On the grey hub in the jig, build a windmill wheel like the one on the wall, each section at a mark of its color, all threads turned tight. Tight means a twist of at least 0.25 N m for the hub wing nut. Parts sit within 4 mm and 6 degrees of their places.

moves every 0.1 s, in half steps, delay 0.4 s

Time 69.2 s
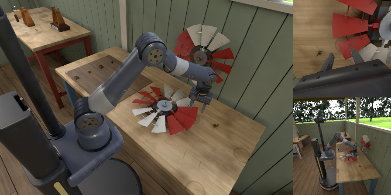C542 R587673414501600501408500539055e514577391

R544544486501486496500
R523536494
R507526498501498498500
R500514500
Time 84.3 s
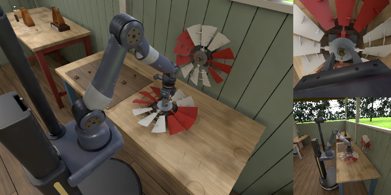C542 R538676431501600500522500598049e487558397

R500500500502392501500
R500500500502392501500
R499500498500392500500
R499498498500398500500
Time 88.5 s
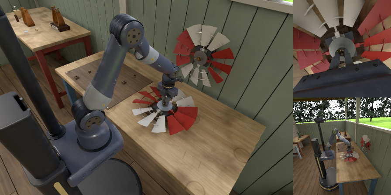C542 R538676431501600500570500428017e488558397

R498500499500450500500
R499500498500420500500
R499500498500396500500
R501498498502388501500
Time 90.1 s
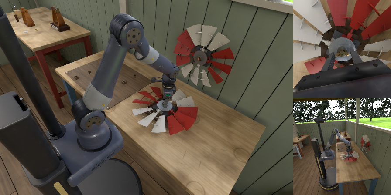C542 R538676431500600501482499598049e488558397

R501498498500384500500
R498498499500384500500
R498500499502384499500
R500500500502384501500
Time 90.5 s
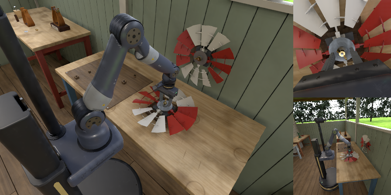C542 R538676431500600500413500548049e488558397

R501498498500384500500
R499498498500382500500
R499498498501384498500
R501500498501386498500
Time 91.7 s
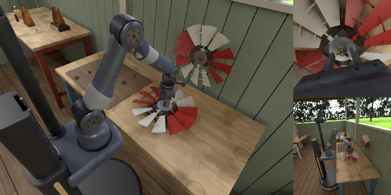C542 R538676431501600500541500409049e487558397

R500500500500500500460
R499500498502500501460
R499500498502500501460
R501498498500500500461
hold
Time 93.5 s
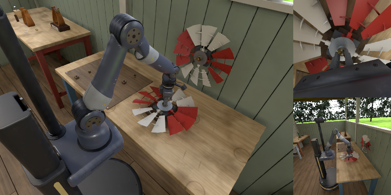C542 R538676431501600501474501403017e487558397

R499500498499616502500
R499500498500616500500
R499500498500616500500
R499500498499618502500
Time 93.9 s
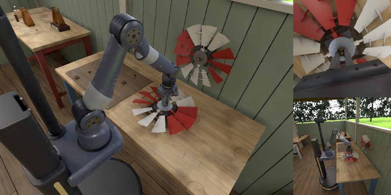C542 R538676431501600501409501458017e487558397

R499500498499616502500
R499500498499616502500
R499500498500616500500
R499500498500616500500
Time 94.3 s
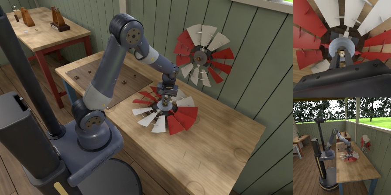C542 R538676431501600501410501543017e487558397

R499500498499616502500
R499500498500616500500
R499500498500618500500
R499500498500616500500
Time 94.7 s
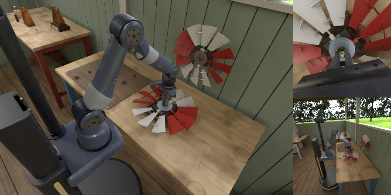C542 R538676431501600500476500597017e487558397

R499500498500616500500
R499500498500616500500
R499500498500618500500
R499500498500614500500
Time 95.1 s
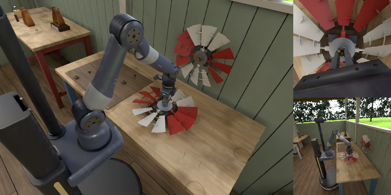C542 R538676431501600500560499580017e487558397

R499500498500616500500
R499500498500616500500
R499500498500606500500
R499500498500568500500
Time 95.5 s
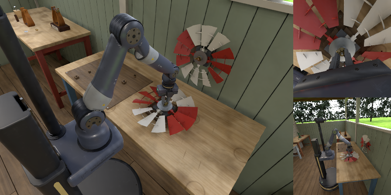C542 R538676431501600500600499505017e488558397

hold
hold
hold
R499500498500476500531
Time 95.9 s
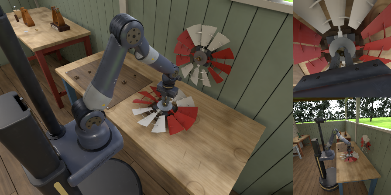C542 R538676431501600500573499432017e488558397

R499500498500448500500
R500500500500418500500
R500498500500394500500
R500498500500386500500
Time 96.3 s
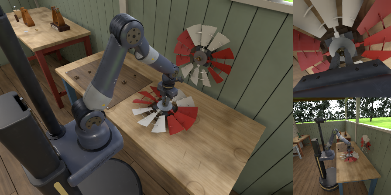C542 R538676431501600500571499430017e488558397

R500498500500386500500
R500500500500386500500
R499500498502384501500
R499498498502382501500
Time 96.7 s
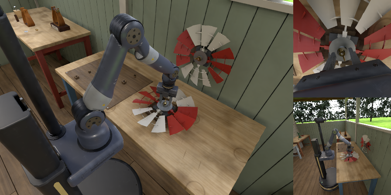C542 R538676431501600500599499489048e488558397

R501498498500384500500
R500500500500386500500
R498500499500384500500
R499498498500384500500
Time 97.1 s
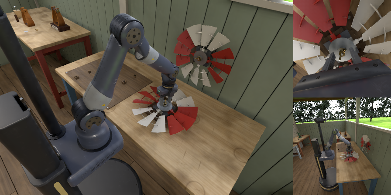C542 R538676431501600501564499577048e488558397

R499498498500382500500
R500500500500386500500
R500500500500386500500
R501498498500384500500
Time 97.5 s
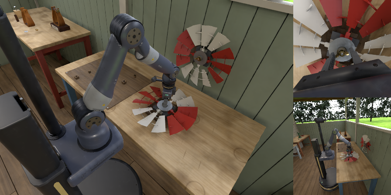C542 R538676431501600500492500600048e488558397

R499498498500382500500
R498498499500384500500
R498500499502386501500
R501500498502384501500
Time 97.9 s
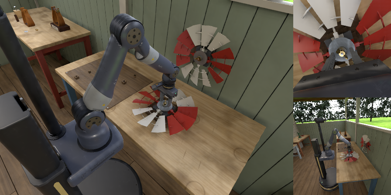C542 R538676431500600500412500548048e488558397

R501500498500384500500
R500498500501384498500
R498498499501384498500
R499498498500386500500
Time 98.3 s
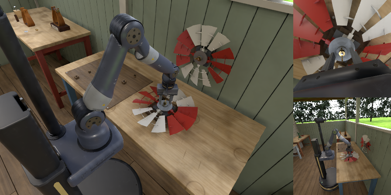C542 R538676431500600500403500474048e488558397

R501500498500384500500
R501500498500382500500
R498500499500392500500
R498498499500434500500
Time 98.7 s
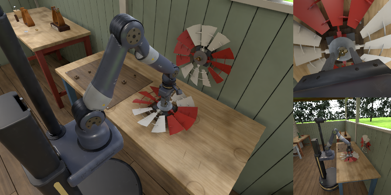C542 R538676431501600500459501409048e488558397

R499498498500476500500
hold
R500500500
R500500500502502501460
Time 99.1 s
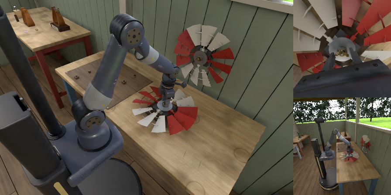C542 R538676431501600500537500407048e488558397

R500500500502502501460
R499498498500500500460
R499498498500500500463
R499498498500500500500
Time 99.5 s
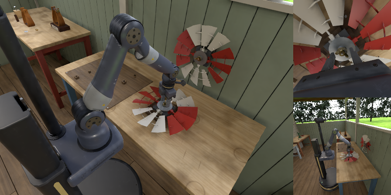C542 R538676431501600500542500409048e488558397

hold
R500500500500504500500
R500500500500524500500
R500500500500550500500
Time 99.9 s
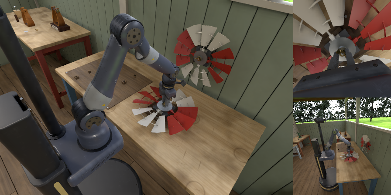C542 R538676431500600500541500409018e488558397

R500500500500580500500
R500500500500604500500
R500500500500614500500
R500500500500618500500
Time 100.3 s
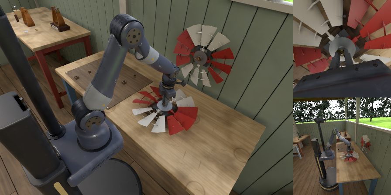C542 R538676431500600500529500404017e488558397

R500500500500618500500
R500500500500616500500
R500500500500614500500
R500500500500616500500
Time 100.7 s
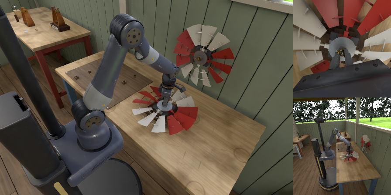C542 R538676431501600501454501411017e488558397

R500500500500618500500
R500500500499616502500
R500500500499618502500
R500500500500616500500
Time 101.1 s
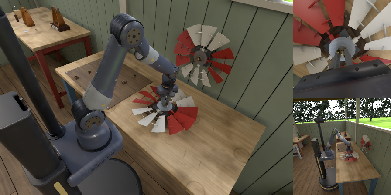C542 R538676431501600501402501479017e488558397

R500500500500616500500
R500500500500616500500
R500500500500616500500
R500500500500618500500
